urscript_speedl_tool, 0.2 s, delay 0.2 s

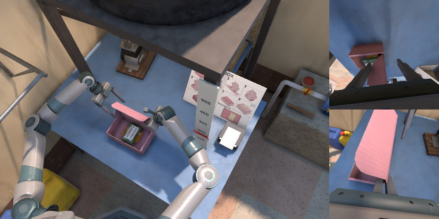R -194 1409 619, -47 85 23, 44 0 90, 8. L -360 1408 712, 47 85 -23, 44 0 90, 96. Base. Camera 1548, -6 89 44, 100 7 0

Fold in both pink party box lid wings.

speedl(in_tool([0.000, 0.000, 0.000, 0.00, 0.00, 0.00]), a=5) # right
rq_move(255) # right
speedl(in_tool([-0.015, -0.010, 0.012, 0.01, 0.01, 0.00]), a=5) # left
rq_move(147) # left
set_base([0.000, 0.000, 0.00])
